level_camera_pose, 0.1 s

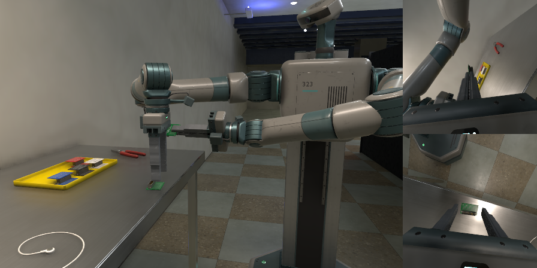R -117 232 745, 0 100 0, -7 0 -100, 71. L -83 138 894, -97 0 26, 13 87 47, 1. Camera 274, 0 17 99, 100 0 0
R471558436500600500493500400071 L479535474403500526513587547001

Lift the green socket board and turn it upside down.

L479535473403500526502600508000
